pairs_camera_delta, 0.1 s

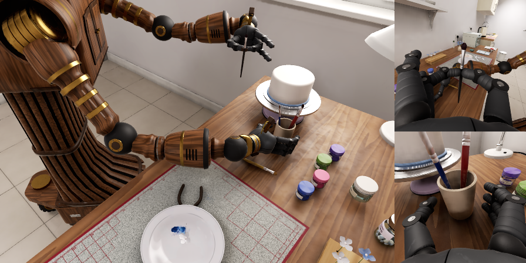R 294 11 913, 78 -17 60, 58 55 -60, 93, tips 0 -57 146, 23 53 147, 0 54 147, -23 53 147. L 157 -267 852, -18 66 -73, -98 -12 13, 0, tips 0 12 129, 23 -79 145, 0 -6 130, -23 -79 145. Camera 668, 1 -74 -67

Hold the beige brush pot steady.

R: position x=+7 y=-2 z=+6 rotation rx=-0.1 ry=+0.1 rz=+0.1 grip=-1 thumb thumb_x=+0 thumb_y=+0 thumb_z=-1 index index_x=+0 index_y=-2 index_z=+0 middle middle_x=+0 middle_y=-2 middle_z=+0 ring ring_x=+0 ring_y=-1 ring_z=+0 | L: position x=+0 y=+0 z=+0 thumb thumb_x=+0 thumb_y=-4 thumb_z=-2 index index_x=+0 index_y=+0 index_z=+0 middle middle_x=+0 middle_y=+4 middle_z=-2 ring ring_x=+0 ring_y=+0 ring_z=+0
